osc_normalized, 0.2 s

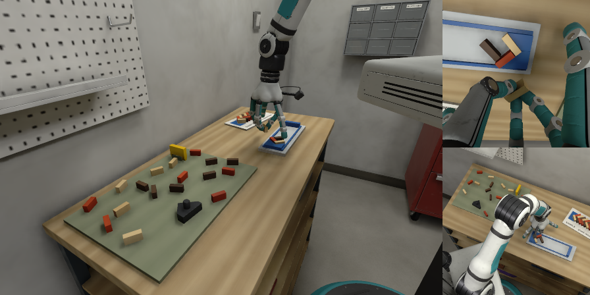R 457 299 906, -1 7 -100, -1 100 7, 10, tips 0 -13 147, 94 -31 143, 8 10 147, -8 11 147, -101 -33 139. Base. Camera -266 585 1207, 88 -16 -45, -20 -98 -3

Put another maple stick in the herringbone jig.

[0.127, -0.266, -0.043, -0.027, 0.003, 0.031, 1.00, 0.000, 0.000, 0.000, 0.000, 0.000, 0.000, 0.000, 0.000, 0.000, 0.000, 0.000, 0.000, 0.000, 0.000, 0.000, 0.000, 0.000, 0.000]
